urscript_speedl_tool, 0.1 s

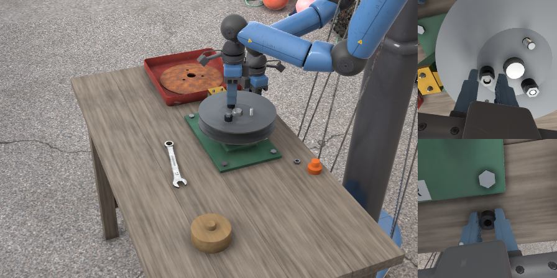R 154 978 1559, 0 100 0, -43 0 90, 23. L 72 847 1390, 0 100 0, -1 0 -100, 27. Base. Camera 994, 0 58 81, 100 -1 0

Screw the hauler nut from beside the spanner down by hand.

speedl(in_tool([0.000, 0.000, 0.000, 0.00, 0.00, 0.00]), a=5) # right
rq_move(254) # right
speedl(in_tool([0.000, 0.000, 0.000, 0.00, -0.01, -2.12]), a=5) # left
rq_move(182) # left
set_base([0.000, 0.000, 0.00])
